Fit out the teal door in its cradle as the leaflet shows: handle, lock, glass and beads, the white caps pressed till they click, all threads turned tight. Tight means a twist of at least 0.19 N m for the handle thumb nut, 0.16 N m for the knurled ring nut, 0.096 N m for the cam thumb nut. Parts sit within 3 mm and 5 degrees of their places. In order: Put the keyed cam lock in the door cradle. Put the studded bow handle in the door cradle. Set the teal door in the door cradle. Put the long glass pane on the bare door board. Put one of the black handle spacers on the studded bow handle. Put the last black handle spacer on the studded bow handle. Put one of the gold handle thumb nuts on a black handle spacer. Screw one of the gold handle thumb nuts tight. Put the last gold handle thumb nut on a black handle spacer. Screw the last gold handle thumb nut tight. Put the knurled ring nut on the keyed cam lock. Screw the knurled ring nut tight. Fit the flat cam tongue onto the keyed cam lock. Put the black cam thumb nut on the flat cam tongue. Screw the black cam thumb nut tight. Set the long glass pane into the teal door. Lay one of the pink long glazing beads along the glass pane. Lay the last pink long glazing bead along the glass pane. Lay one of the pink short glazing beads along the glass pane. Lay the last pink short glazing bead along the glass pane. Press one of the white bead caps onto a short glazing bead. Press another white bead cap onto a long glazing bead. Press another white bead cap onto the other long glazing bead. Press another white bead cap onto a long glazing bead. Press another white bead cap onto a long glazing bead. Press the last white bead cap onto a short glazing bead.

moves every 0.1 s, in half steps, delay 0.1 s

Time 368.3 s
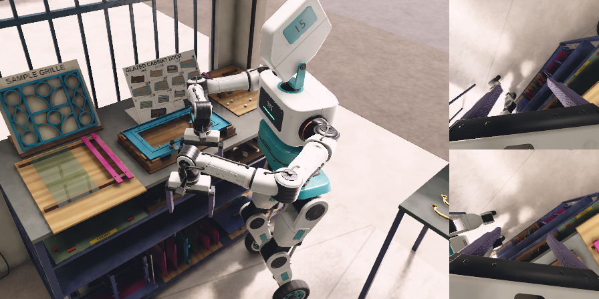C538 R485756532499600491400500504127e474707610 L481755475500600509400500509127e553697453

B500500568
B500500561
L498500502 B500500554
R498500500 B500500546
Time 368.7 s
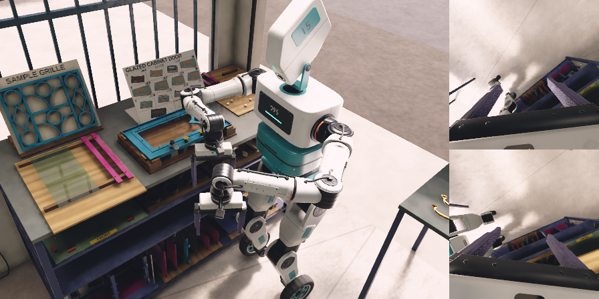C538 R497756513501600492401500483127e470707587 L505755456498600509401500488127e580697450

L498500500 B500500536
B500500526
R498500502 B500500516
R498500502500502500500 L496500503
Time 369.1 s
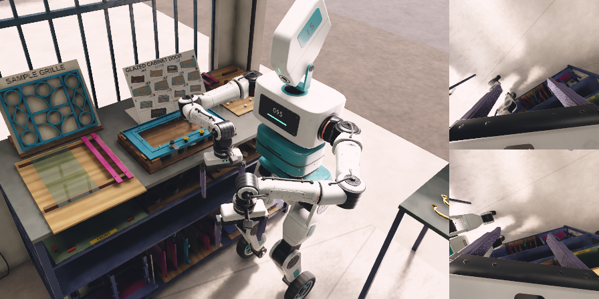C538 R505756503502600492404500472127e470707574 L519755448497600509403500476127e595697450

hold
hold
hold
hold
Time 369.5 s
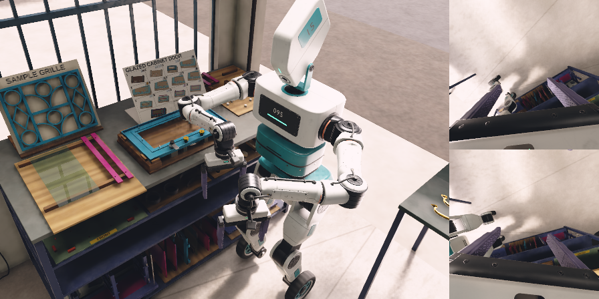C538 R505756503502600492404500472127e470707573 L520755448498600509403500475127e596697451

B502500500
B508500500
B517500499
B526500499
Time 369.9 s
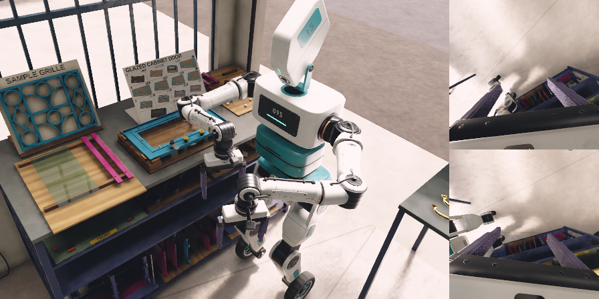C538 R504755502502600491404499472127e469707572 L519755447497600508403500476127e595697450

B534500499
B542500499
B548500499
B554500498
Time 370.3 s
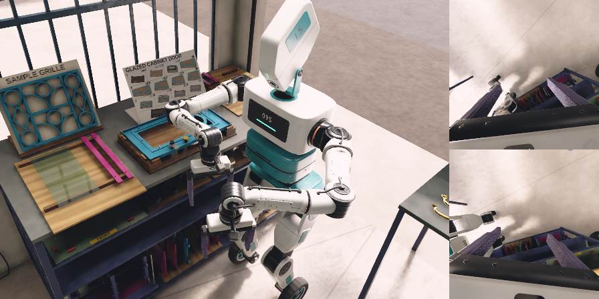C538 R492756491502600491404499472127e458707563 L506755436497600509403500476127e584697440

B559500498
B563500498
B566500498
B568500498
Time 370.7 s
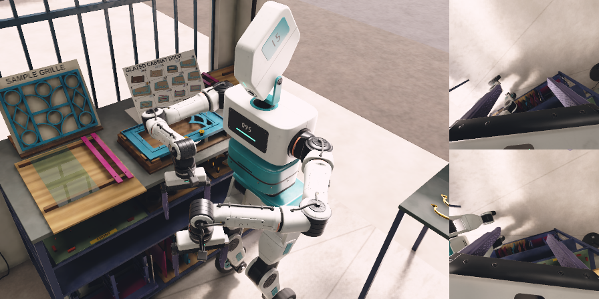C538 R471756475502600492404500473127e439707547 L485755419498600509403500476127e564697424

B569500498
B570500498
B569499498
B567499498
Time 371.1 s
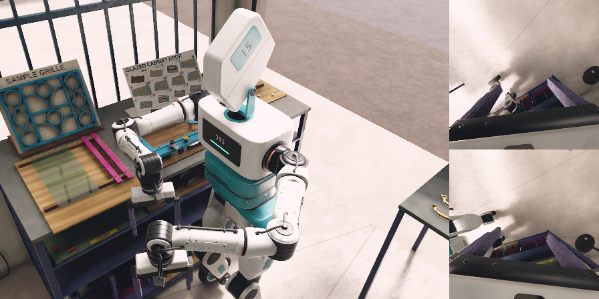C538 R447756455502600492404500474127e416707528 L461755400498600509403500477127e540697404

B564500498
B560500498
B555500498
B549500498
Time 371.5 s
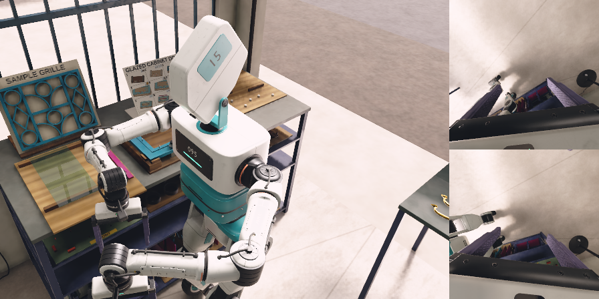C538 R426756438502600492403500474127e394707511 L439756382498600509403500478127e517697386

B542500499
B535500499
B528500499
B520500499
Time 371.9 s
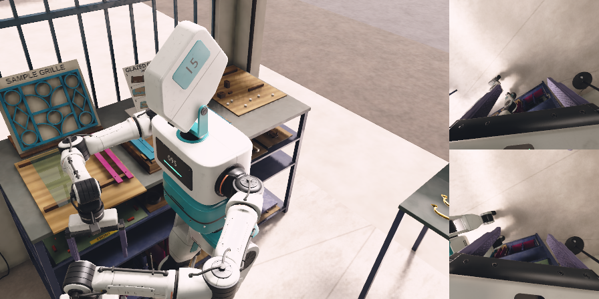C538 R412756427502600492403500475127e379707499 L425756371498600509402500478127e502697373

B511500500
B503500499
B500500494
B500500485
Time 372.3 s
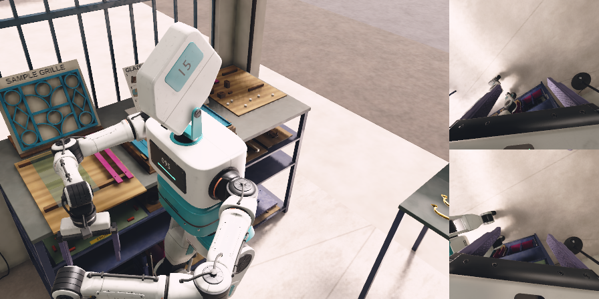C538 R409756425502600492403500475127e375707495 L421755369498600509402500478127e497697370

B500500476
B500500467
R498500502 L498500502 B500500459
B501500452
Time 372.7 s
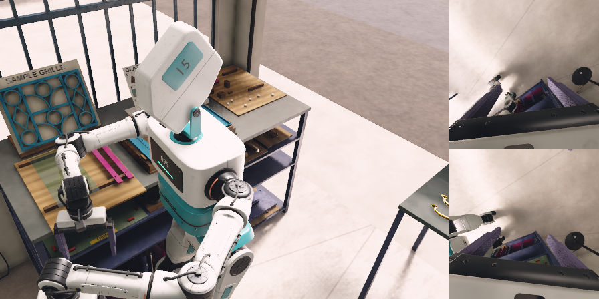C538 R403756432501600491401500483127e375707503 L411755375499600509401500486127e489697369

B501500445
L498500500 B500500439
B500500433
B500500428
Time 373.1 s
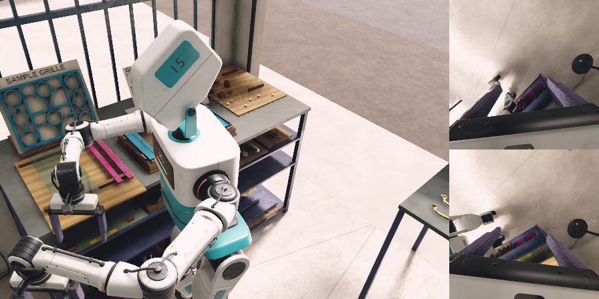C538 R392756447500600491400500500127e377707522 L390756390500600509400500504127e467697371

B500500425
R500500502 B500500422
B500500420
B500500419
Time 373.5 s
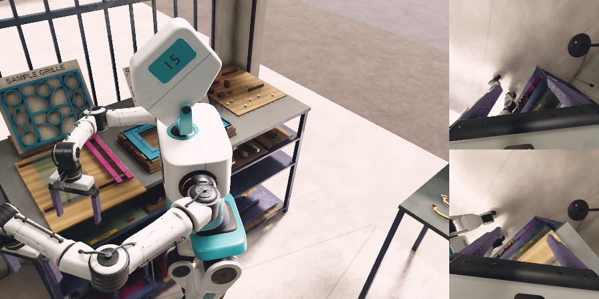C538 R383756471498600492403500523127e385707546 L368755416503600509404500527127e438697379

B500500419
B500500419
B500500421
B500500425
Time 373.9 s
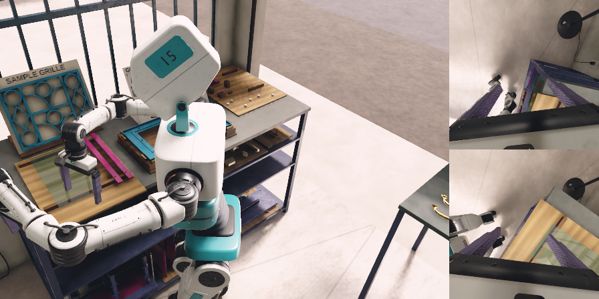C538 R379756498496600492412500547127e400707570 L351755448505600508413500550127e410697395

B500500429
B500500433
B500500439
B500500445
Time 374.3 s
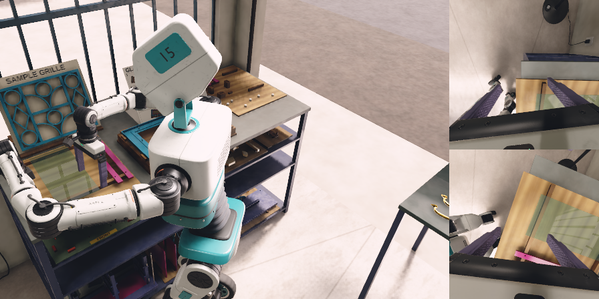C538 R381756521494600493423500564127e418707588 L343755478506600507426500567127e389696415

R500500498 B500500452
B500500460
L500500498 B500500468
B500500476
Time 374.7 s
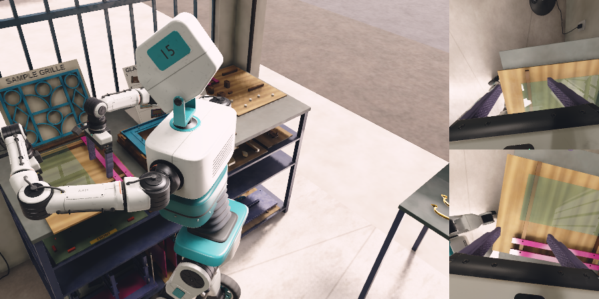C538 R385756535493600494433500574127e431707597 L342755499507600506436500577127e378696430

B500500484
R498500498 L500500498
hold
R500500498
